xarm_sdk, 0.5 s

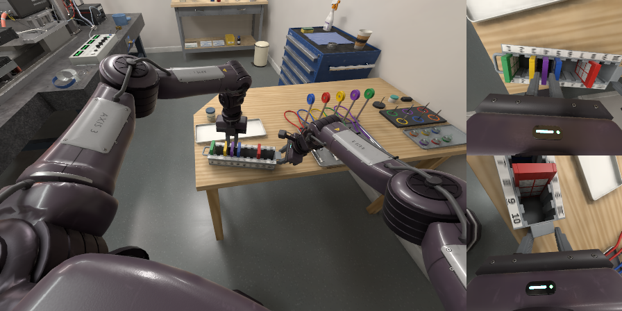R 687 72 56, 21 44 -87, 93 17 32, 43. L 619 269 116, 0 -1 -100, 32 -95 1, 19. Camera 130 35 640, 61 28 -74, 42 -91 0
right.set_servo_cartesian([687.4, 71.6, 55.7, 160.1, -21.8, 108.2])
right.set_gripper_position(329)
left.set_servo_cartesian([618.5, 268.6, 116.1, 179.7, 0.1, 18.4])
left.set_gripper_position(143)

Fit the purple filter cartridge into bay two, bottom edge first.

right.set_servo_cartesian([687.2, 71.6, 55.9, 160.2, -21.8, 108.1])
right.set_gripper_position(293)
left.set_servo_cartesian([619.8, 268.4, 116.3, 179.7, 0.0, 18.4])
